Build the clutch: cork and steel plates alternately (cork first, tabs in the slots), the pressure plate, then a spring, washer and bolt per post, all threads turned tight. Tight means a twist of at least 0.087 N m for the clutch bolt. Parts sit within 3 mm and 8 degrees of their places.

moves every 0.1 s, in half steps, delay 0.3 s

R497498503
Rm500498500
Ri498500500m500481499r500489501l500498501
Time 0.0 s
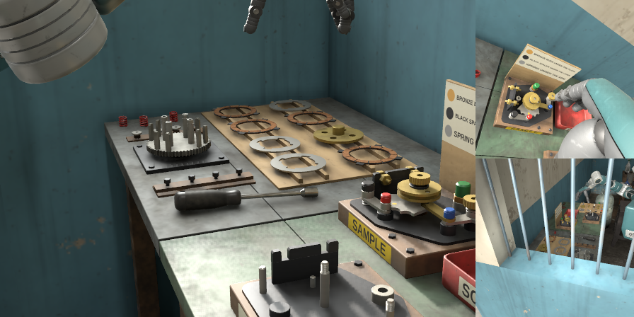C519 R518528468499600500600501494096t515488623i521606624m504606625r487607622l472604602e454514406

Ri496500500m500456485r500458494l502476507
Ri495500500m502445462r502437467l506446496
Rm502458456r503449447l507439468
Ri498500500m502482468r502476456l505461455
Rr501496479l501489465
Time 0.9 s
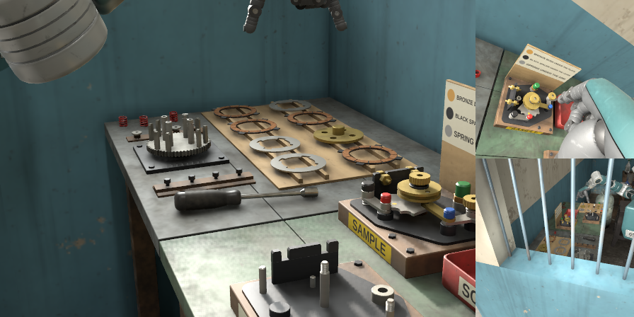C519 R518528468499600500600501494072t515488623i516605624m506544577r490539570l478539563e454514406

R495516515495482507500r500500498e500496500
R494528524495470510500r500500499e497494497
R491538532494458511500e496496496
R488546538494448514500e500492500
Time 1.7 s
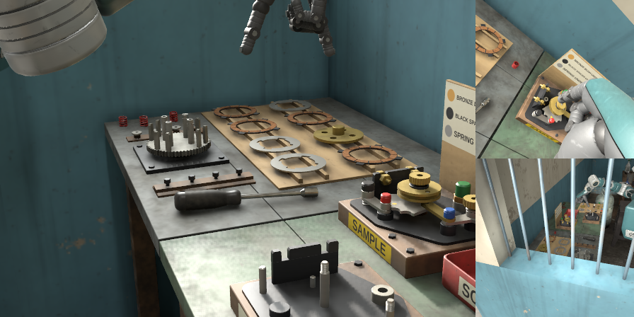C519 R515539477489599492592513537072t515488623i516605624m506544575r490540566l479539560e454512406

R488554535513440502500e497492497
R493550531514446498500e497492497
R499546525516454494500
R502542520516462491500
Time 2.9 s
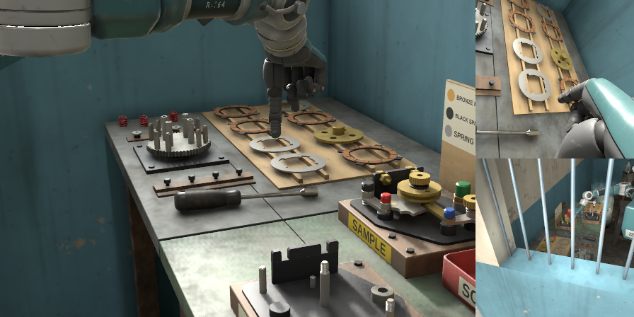C519 R516565490502600507531493595072t515488623i516605624m506544575r490540566l479539560e453511405

hold
hold
Rt500505501i500495501
Rt500511501i500489501
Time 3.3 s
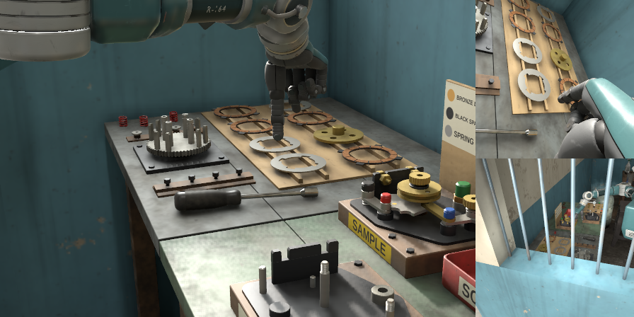C519 R516565490502600506531493595072t515488623i516605624m506544575r490540566l479539560e453512405

Rt500512501i500489501
Rt500513500i500488500
Rt500512500i500487500
Rt500513500i500487500
Rt500513500i500487500
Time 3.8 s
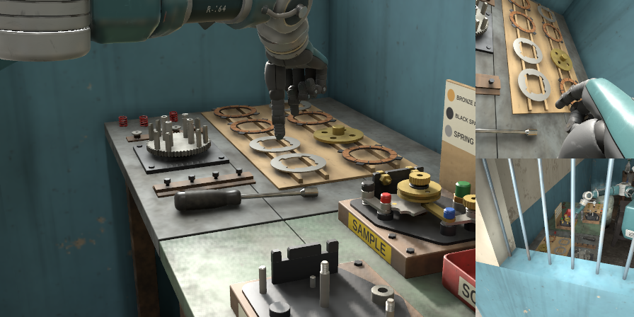C519 R516565490502600506531493595052t515501624i516592625m506544575r490540566l479539560e453512405

Rt500512500i500488500
Rt500510500i500488500
Rt500509500i500490500
Rt500508500i500496500
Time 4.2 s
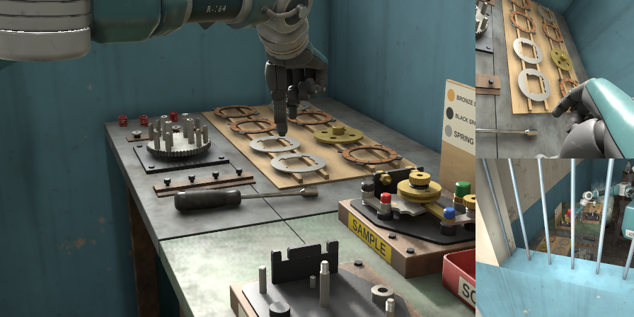C519 R516565490502600506531493595028t515516624i516576625m506544575r490540566l479539560e453512405

Rt500503500i499497500
Rt500503500
Rt500505499i500494499m500500499r500500499l500500499
Rt500502500i500499500m501500500
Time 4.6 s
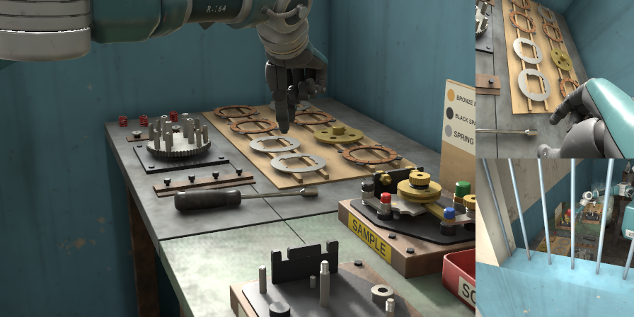C519 R516565490502600506531493595015t515526624i516568625m506544575r490540566l479539560e453512405

Rt500505499i501495499m500500499
Rt500499500i500502500m500500501
hold
hold
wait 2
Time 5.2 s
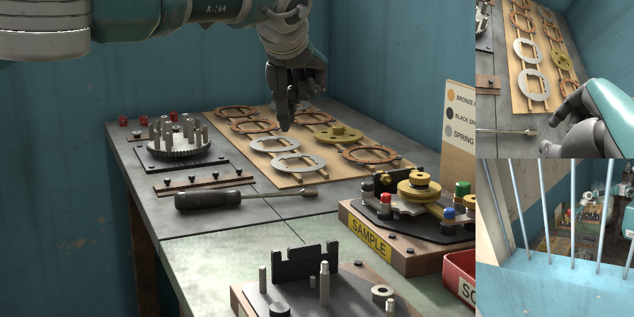C519 R516565490502600506531493595011t515528624i516565625m506544575r490540566l479539559e453512405

hold
hold
R497498505
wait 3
B500501503
B501503512
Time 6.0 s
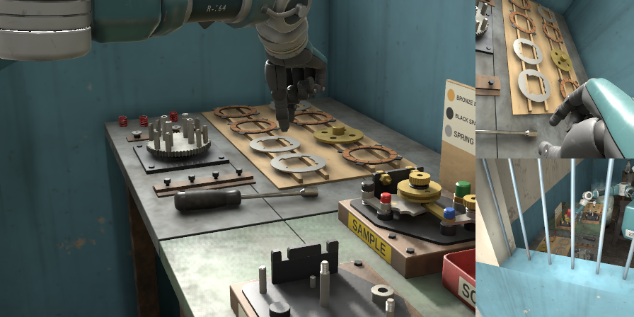C519 R516565490502600506531493595012t515528624i516566625m506544575r490540566l479539559e453512406

B502507526
B503511541
B503514553
B503516562
B504518568
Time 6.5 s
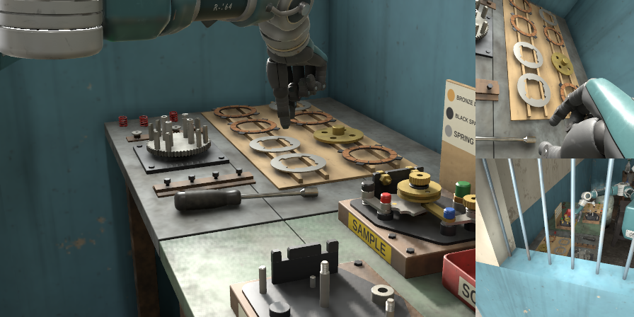C519 R518565498502600507526493596012t515528624i516566625m506544575r490540566l479539559e462512413

B504520573
B504520576
B504520576
B504519572
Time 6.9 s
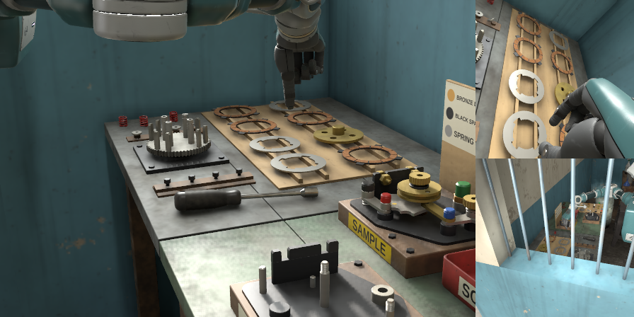C519 R520565531500600507507493600012t515528624i516566625m506544575r490540566l479539559e481512438

B504517566
B503515558
B503512548
B502509536
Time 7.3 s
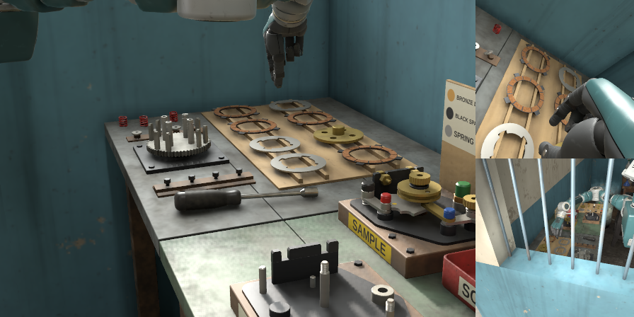C519 R514565568499600507485493599012t515528624i516566625m506544575r490540566l479539559e497511468

B501506522
B501503509
hold
hold
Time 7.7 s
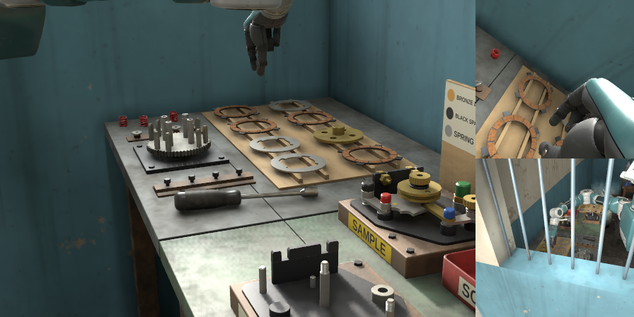C519 R507565590498600506472493596012t515528624i516566625m506544575r490540566l479539559e503511485

hold
hold
hold
hold
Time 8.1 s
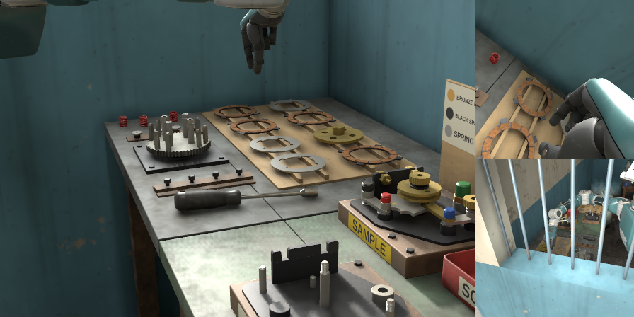C519 R507565591498600506471493596012t515528624i516566625m506544575r490540566l479539559e503512486

hold
R496520504503500500500
R492546509507500502500
R492572515508498503500
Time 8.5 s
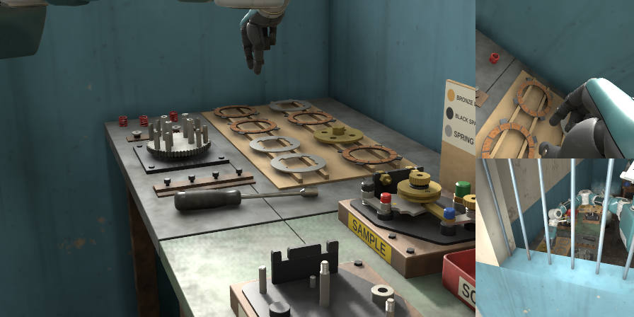C519 R507565591498600506471493596012t515528624i516566625m506544575r490540566l479539559e503512486

R492582515510498502500
R494574511e498536510
R494552505
R496524504
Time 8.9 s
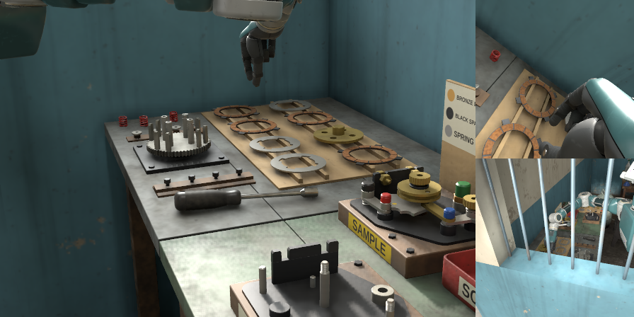C519 R506576593496599511471488595012t515528624i516566625m506544575r490540566l479539559e502520487

R496508501
hold
hold
hold
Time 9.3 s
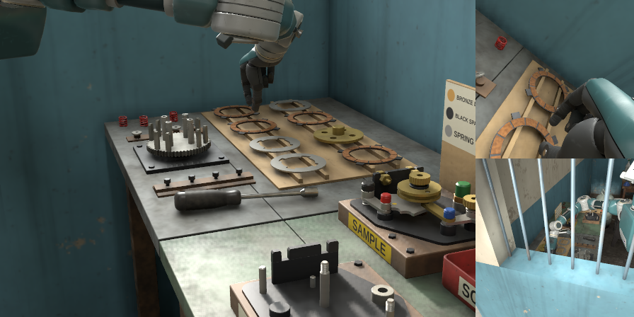C519 R505586595496599513471486595012t515528624i516566625m506544575r490540566l479539559e502523488

hold
R491512514
R484524527
R481534530
R486534523
R489530512
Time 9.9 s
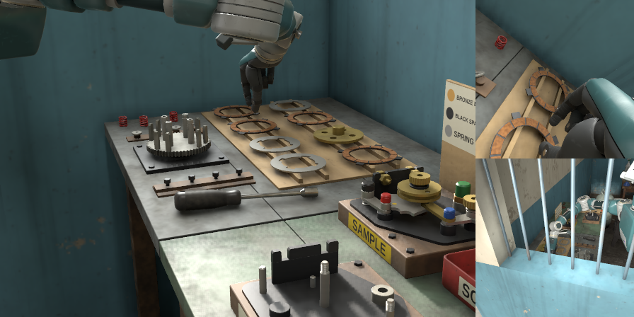C519 R504588596496599513471487595012t515528624i516566625m506544575r490540566l479539559e503524491

R496518504
R499508501
hold
hold
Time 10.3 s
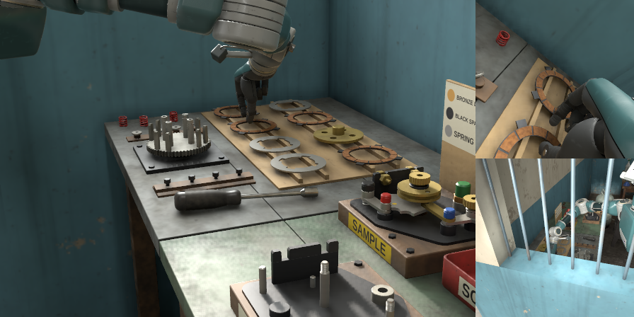C519 R502594600496599513471487595012t515528624i516566625m506544575r490540566l479539559e503527495

R497498500
hold
hold
hold
R497498500
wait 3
R497502500
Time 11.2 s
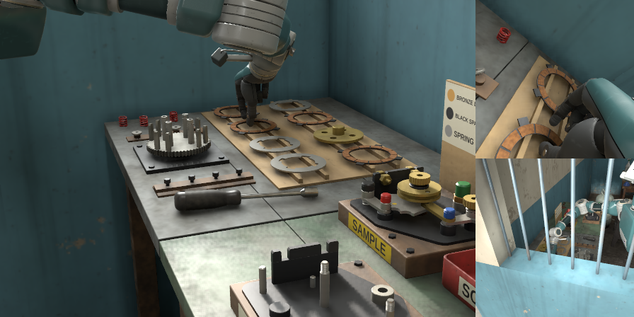C519 R502595600496599513471487595012t515528624i516566625m506544575r490540566l479539559e503528494

R497504500
R497508500
R499508501
R497508503
R497500500
hold
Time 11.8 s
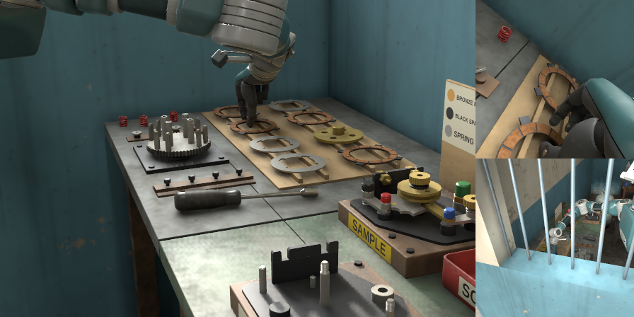C519 R502596600496599513471486595012t515528624i516566625m506544575r490540566l479539559e502528495

Rt499500501
hold
hold
Rt499499500
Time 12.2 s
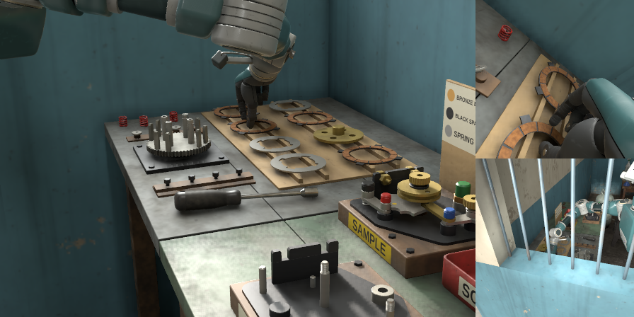C519 R502596600496599513471487595012t515528624i516566625m506544575r490540566l479539559e503528495

Rt500504500i500498501
Rt500506500i500497501
Ri500496500
R497500503t500506500i500493500
Rt499506500i500493500
Rt500505500
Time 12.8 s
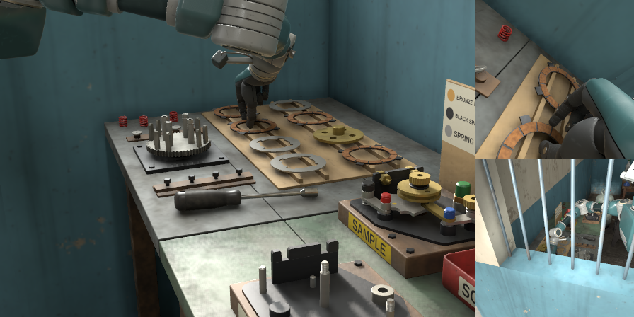C519 R502596600496599513471487595007t515532625i516564626m506544575r490540566l479539559e503528494

Rt500504498i501496498m500500499
R497500500t501509497i502491497m500500497r500500499l500500499
Rt501513495i502487495r500500497l500500497
Rt501514495i502487495m500500497l501500497
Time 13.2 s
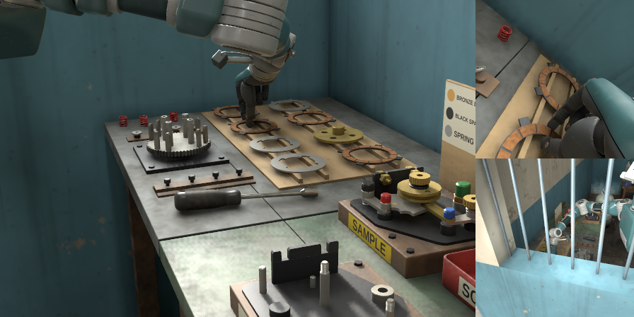C519 R502596600496599513471487595002t515535625i515560627m506544575r490540566l479539559e503528495

Ri502486495m500500497r500500497
Rm500500497r500500497l501501498
Rt502513496m500500497l500501498
Rm500500497r500500497l500500498
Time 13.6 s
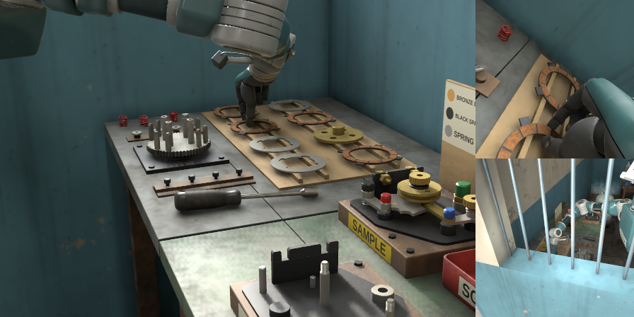C519 R502596600496599513471487595000t515536624i516559625m506544572r490540563l479539556e502528495

Rm500500497r500501497l500500498
R497496500
R497488500m500500497r500501498l500501498
R497474500
R493454498m500500497r500501498
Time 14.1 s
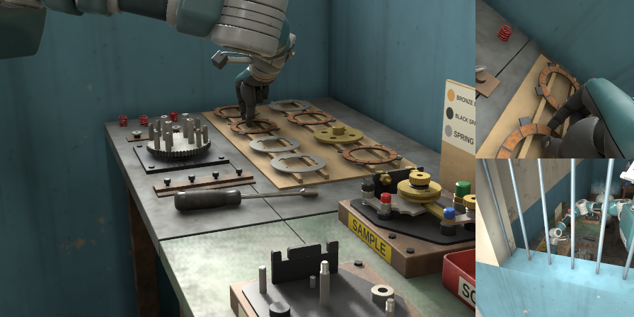C519 R502596600496599513471487595000t515536624i516559625m507544567r490540558l479540553e502528494

R484440488501502501500
R465432470t501515495m500501498r499501499l500501499
R449434455500500500500e493462447
R439438450e489460440
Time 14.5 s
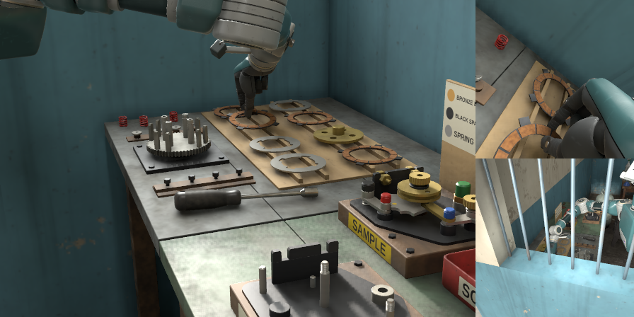C519 R501587599496599514471486595001t515536625i516558625m507544564r490541557l478541552e503524492

R435446445t502514495r500502499e485468444
R432458442e479476435
R427472439e475486436
R424484436e471490435
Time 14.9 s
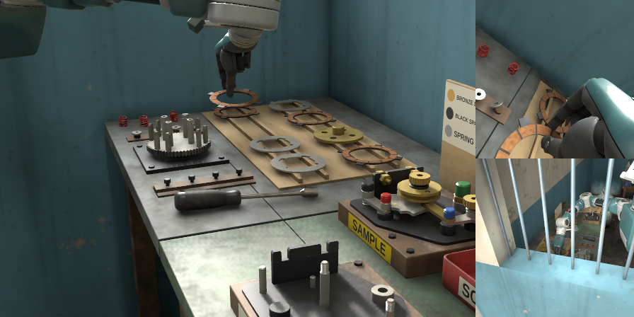C519 R489574588496599514471486595001t515536625i516558625m507545563r490542556l478542551e500516479

R425494438e469492439
R428500441501500501500
R436508450
R458520468
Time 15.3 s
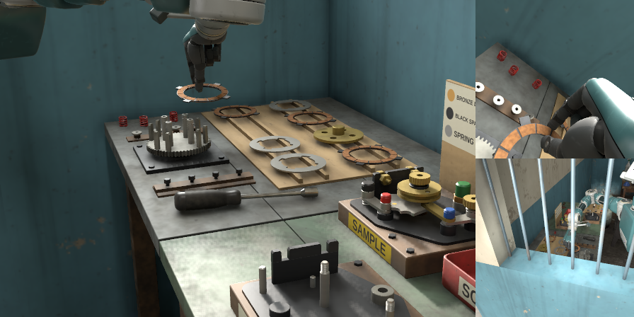C519 R474570575496599514471486595001t516536624i516558625m507545563r490543555l478542551e494514466

R480524486
R492516497
hold
hold
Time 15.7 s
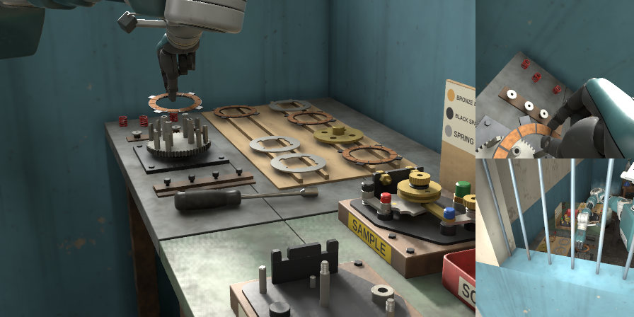C519 R465573567496599515472485595001t516536624i516558625m507545563r490543555l478542551e490515459

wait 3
R497500503
hold
hold
R499500501
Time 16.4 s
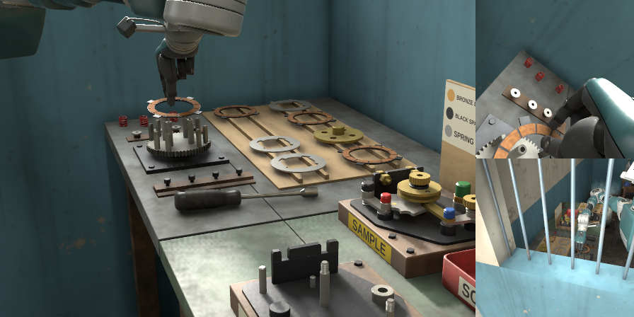C519 R465574567496599515472485595001t516536624i516558625m507545563r490543555l478542551e490515459

hold
R499502501
R497512503499498499500
R497522503497496497500
R497524503496496498500
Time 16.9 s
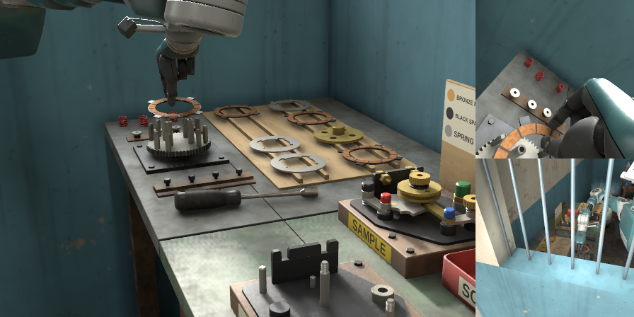C519 R465574567496599515472485595001t516536624i516558625m507545563r490543555l478542551e490515459

R499524501496498498500
R499524501497498497500
R497524503497496497500
R497524503
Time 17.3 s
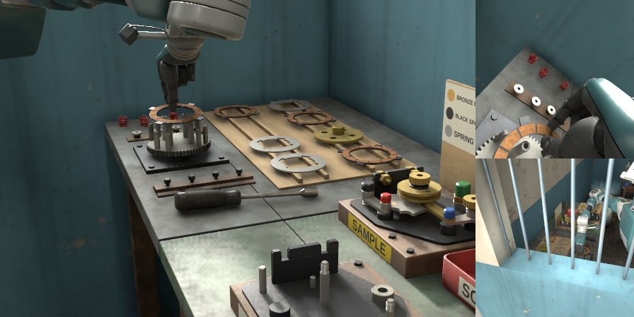C519 R465579567496599512469487594001t516536624i516558625m507545563r490543555l478542551e491517461

R499524501
R497524500499500499500
R496524501
R496524501
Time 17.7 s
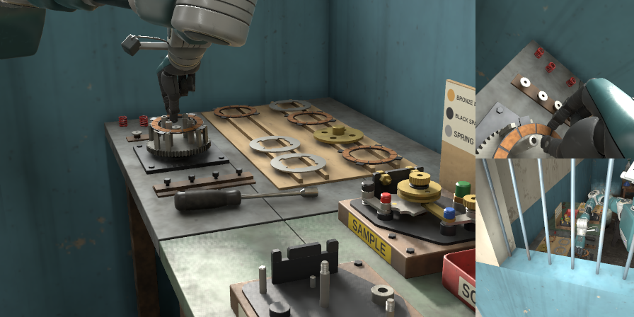C519 R466584568497599511467489594001t516536624i516558625m507545563r490543555l478542551e492519463

R499520501
hold
hold
hold
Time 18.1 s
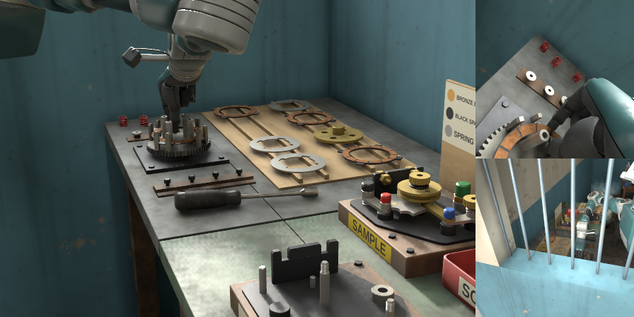C519 R465589568498599510467490594001t516536624i516558625m507545563r490543555l478542551e492522464

Rt500509497i501492497
Rt500502499i500498499
Rt500499500i500501500
Rt500499500i500501500
Rt500498500i500502500
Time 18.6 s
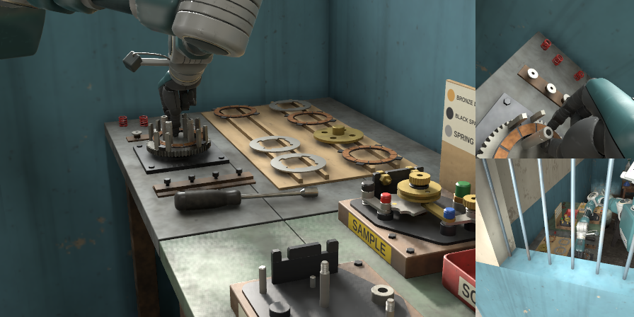C519 R466590568498599510467490594001t516536624i516558625m507545563r490543555l478542551e492522464

Rt500497500i500502500
Rt500492500i499507500m500500502r500499502l500499501
Rt499487500i499509500m500497504r500496504l501497503
Rt499486500m500499505r500499505l500499504
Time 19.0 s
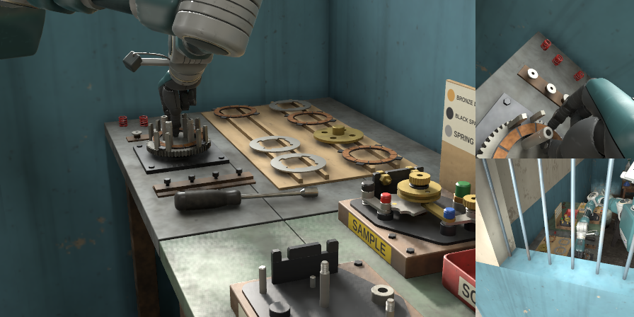C519 R466590568498599510467490594004t516534624i516561625m507545563r490543555l478542551e493522464

Rt499488500m500499508r500499503l500499503
R497502500t499491500r500500506l500501504
Rm500500505l501499504
Rr500499505l501499504
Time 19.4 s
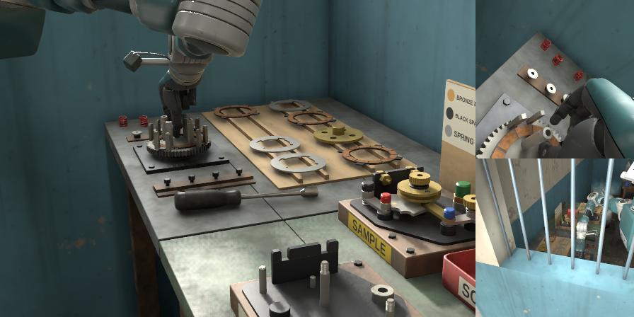C519 R466590568498599510467490594017t515524624i515569625m507544567r490541560l478540554e493522464

Rt500497501m499500502r500500502
R497496500
R497476500t500498502e499484493
R497448500t500502501e498472491
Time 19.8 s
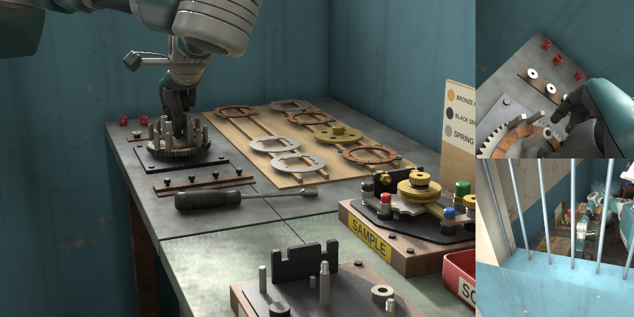C519 R466590568498599510467490594021t515520623i515570625m507543573r490540566l479539559e493522464

R501420501t500505500
R516414499
R555446496
R592484495499502501500t500502500
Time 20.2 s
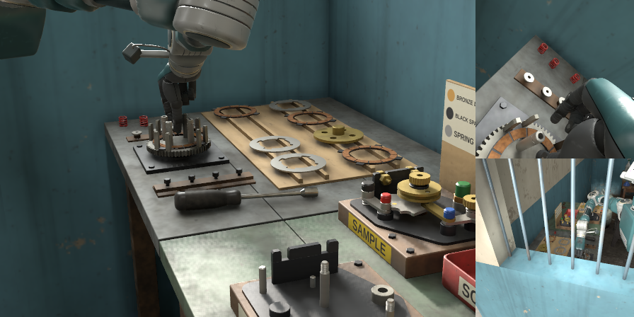C519 R466583567498599510467490594022t515519625i515570625m506543574r490540566l479539559e492517463

R608506495496504501500
R608512495
R605520494497502500500
R602528494496504498500e512506519
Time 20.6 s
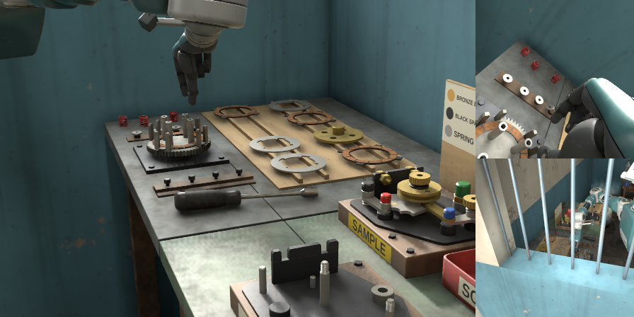C519 R480573566497599510468490594019t515523624i515570625m506543574r490540566l479539559e491514460

R595534495e513506521
R581536495
R553540496
R524536497
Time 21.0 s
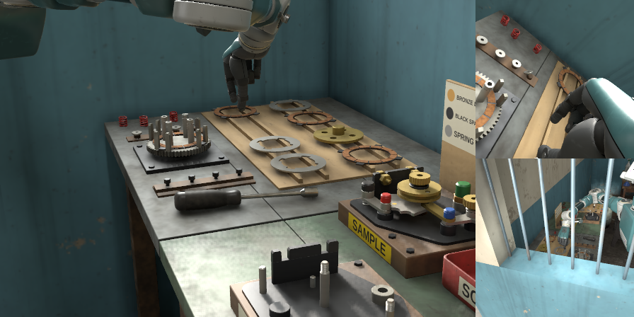C519 R503578565497600507470493595018t515524625i515570625m506543574r490540566l479539559e493515464

R506518500
R499504501
hold
hold
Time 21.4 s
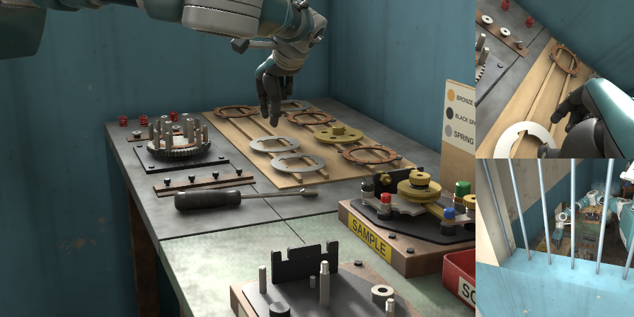C519 R513586564497600507470493595018t515524625i515570625m506543574r490540566l479539559e494518466

R494514514
R490530525
R490540522
R492540515
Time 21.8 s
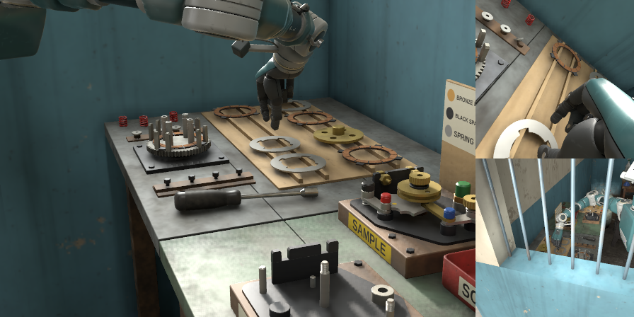C519 R513587565498600507471493595018t515524625i515570625m506543574r490540566l479539559e495519467

R495532507
R496520501
R497508500
hold
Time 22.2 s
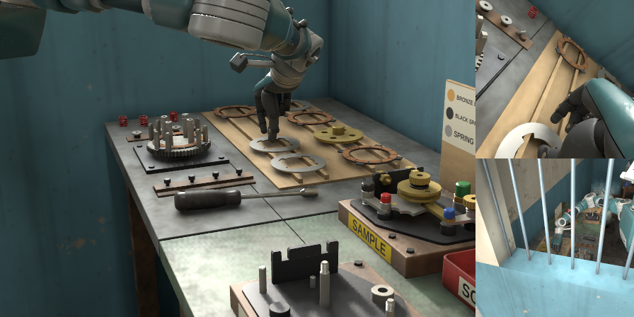C519 R512596569498600507470493595018t515524625i515570625m506543574r490540566l479539559e496522471

hold
Rt500505500i500495500
hold
Rt500505500i500494500
Rt500506500i500494500
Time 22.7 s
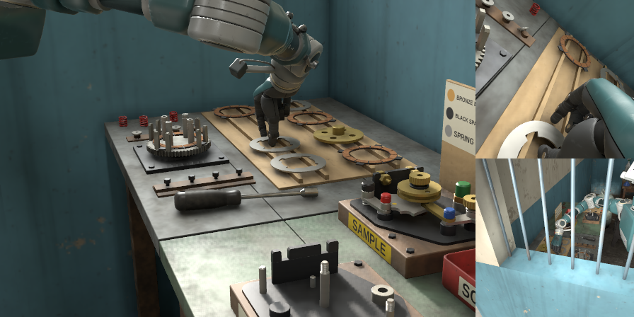C519 R512596569498600507471493595018t515524624i515570625m506543574r490540566l479539559e496523471

Rt500506500i500494500
Rt500506500i501494500
Rt500507500i501493500
Rt500504499i500497499
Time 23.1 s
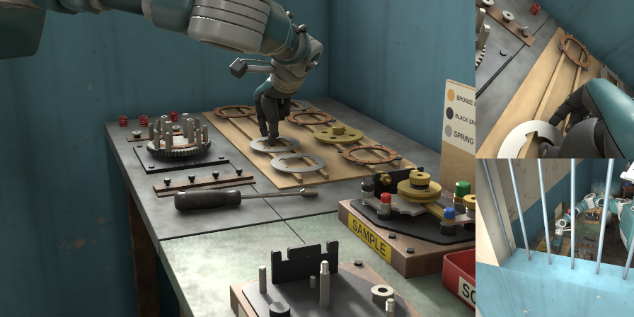C519 R512596568498600507471493595011t515528625i515564626m506543574r490540566l479539559e496523471

Rt500510497i501491497m500500499r500500499l500500499
Rt501517494i502485494m501500497r500500497l501500497
Rt502520493i503483493
Rm500500497r500500497l501501497
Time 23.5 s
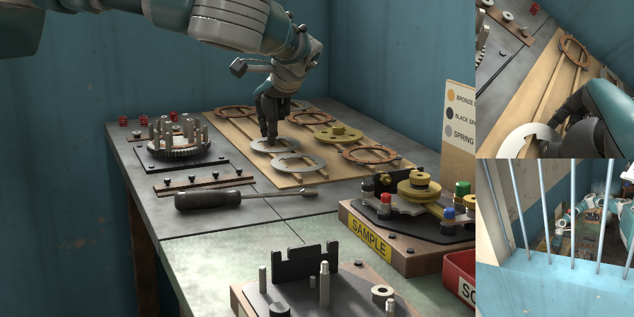C519 R512596568498600507471493595007t515530625i515560626m506543574r490540566l479539559e496523471

Rt502520494i503483494m500500497r500500497l501500497
Rm500500497l500500498
R496502501m500500497r500500497l500500498
hold
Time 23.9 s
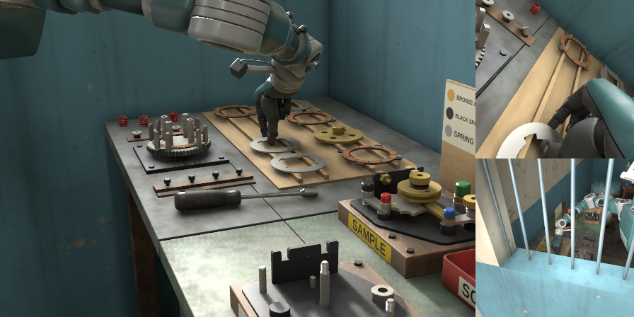C519 R512596568498600507471493595006t515531625i516559625m506544570r490540562l479539555e496523471

Ri503482493m500500497r500501497l500501498
R496496501
R496486501
R492464500m500500497r499501498l500501499e498480489
R483438499e497468484
